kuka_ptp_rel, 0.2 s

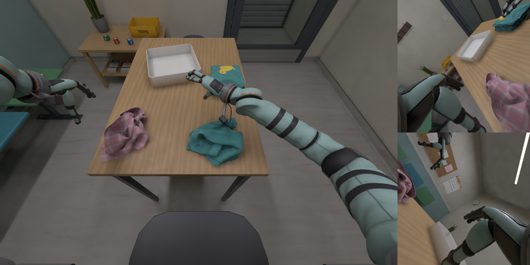R joints 51 37 -43 99 44 -17 9, 591 6 943, 57 51 -65, 29 61 74, 81, tips 13 -10 103, 18 89 104, 3 90 105. L joints 26 81 0 129 96 -97 76, 450 333 993, 0 0 -100, -100 0 0, 81, tips 13 10 103, 18 -89 104, 3 -90 105. Torso joints 211. Base. Head 0 48. Camera 155 1 1318, 54 0 -84, 0 -100 0

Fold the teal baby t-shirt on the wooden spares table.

R: PTP_REL {A1 3.28, A2 0.83, A3 -0.60, A4 -0.97, A5 17.65, A6 -15.00, A7 -0.49}
L: PTP_REL {A1 0.12, A2 0.18, A3 0.11, A4 0.03, A5 0.24, A6 -0.05, A7 0.09}
SET_torso({t1 -1.0})
